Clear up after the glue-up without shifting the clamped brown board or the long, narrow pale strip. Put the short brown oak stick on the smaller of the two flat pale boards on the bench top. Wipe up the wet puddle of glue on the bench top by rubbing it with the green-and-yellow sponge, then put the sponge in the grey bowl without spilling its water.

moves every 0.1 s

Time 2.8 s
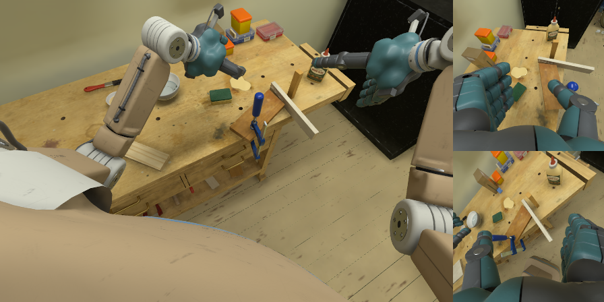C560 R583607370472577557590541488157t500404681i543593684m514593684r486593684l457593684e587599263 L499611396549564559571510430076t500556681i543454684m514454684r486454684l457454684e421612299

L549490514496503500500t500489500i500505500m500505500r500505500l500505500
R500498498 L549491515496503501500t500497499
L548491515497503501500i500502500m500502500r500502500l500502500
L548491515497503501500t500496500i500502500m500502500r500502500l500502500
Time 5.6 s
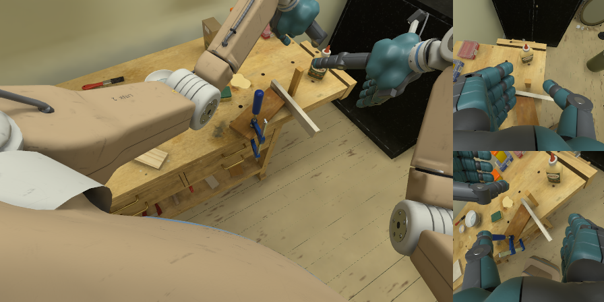C561 R582607370472577557590541488157t500404681i543593684m514593684r486593684l457593684e586599263 L559603416553574541561500421062t500546680i543458684m514458684r486458684l457458684e477583327

R499522499e500519503 L499522499e502516503
R499524499e499520502 L498524498e502517502
R499521499e500518503 L498521498e502516503
R499518499e501517504 L499518498e502514504
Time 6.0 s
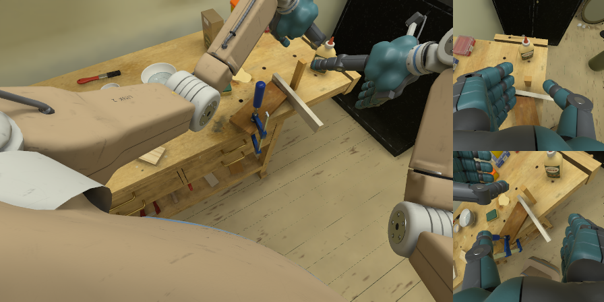C561 R582608370472577557590541488157t500404681i543593684m514593684r486593684l457593684e585599262 L559605415553574541561500421062t500546680i543458684m514458684r486458684l457458684e477584326

R499518498e501517504 L499517499e503514504
R499518498e501517504 L499518499e502514504
R499518499e501517505 L499518499e502514504
R499519499e501517505 L499519498e502515504
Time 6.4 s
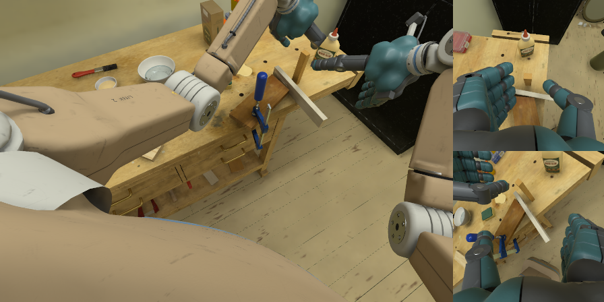C561 R582608369472577557590541488157t500404681i543593684m514593684r486593684l457593684e585599262 L559605415553574541561500421062t500546680i543458684m514458684r486458684l457458684e477583326

R499518499e501517505 L499518498e502515504
R499518499e501517504 L499518498e502515504
R499517499e501517505 L499517499e502514504
R499515499e502516505 L499515499e502513505
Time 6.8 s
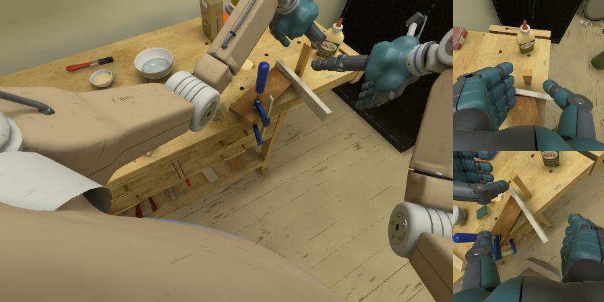C561 R582608369472577557590541488157t500404681i543593684m514593684r486593684l457593684e586599262 L559604415553574541561500421062t500546680i543458684m514458684r486458684l457458684e477584326

R499510499e503513507 L499510499e502511506
hold
hold
hold
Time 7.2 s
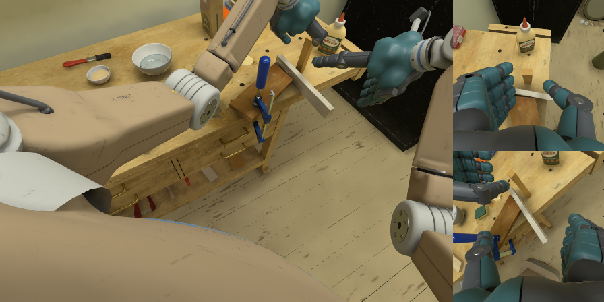C561 R582606369472577557590541488157t500404681i543593684m514593684r486593684l457593684e586600263 L559602415553574541561500421062t500546680i543458684m514458684r486458684l457458684e477584326

L498500498
hold
hold
L498500501500503500500
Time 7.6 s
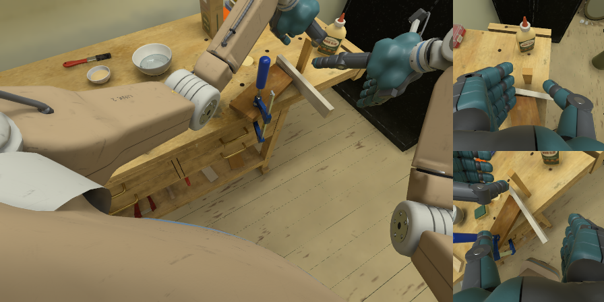C561 R582606369472577557590541488157t500404681i543593684m514593684r486593684l457593684e586600263 L559603415553574541561500421062t500546680i543458684m514458684r486458684l457458684e477584326

L498502503500506500500t500498500i500503500m500503500r500503500l500503500
L499507506500506500500t500495500i500505500m500505500r500505500l500505500
L502513508500505500500i500505500m500505500r500505500l500505500
L506517508t500495500i500505500m500505500r500505500l500505500
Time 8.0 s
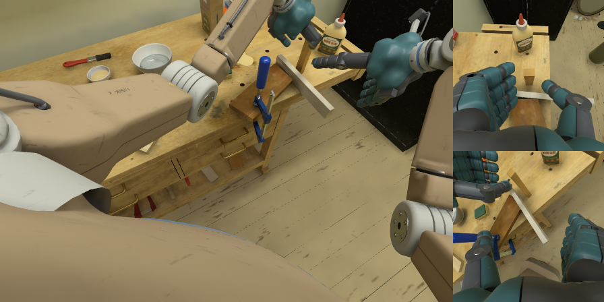C561 R582606369472577557590541488157t500404681i543593684m514593684r486593684l457593684e586600263 L560608419556575536554500416054t500543680i543462684m514462684r486462684l457462684e476581329

L509520507t500499500i500501500m500501500r500501500l500501500
L511521505t500496499i500502499m500502499r500502499l500502499
L511521505t500498500i500502500m500502500r500502500l500502500
L509519504t500495500i500505500m500505500r500505500l500505500
